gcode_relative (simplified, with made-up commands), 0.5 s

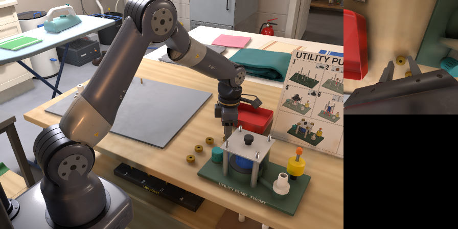R 538 -201 28, 0 -1 -100, -89 -46 0, 40. Base. Camera -275 -528 651, 70 47 -53, 54 -84 -4

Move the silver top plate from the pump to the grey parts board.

G91 G1 X-27.6 Y-25.3 Z107.3 A0.2 B0.3 C25.1 S46.1
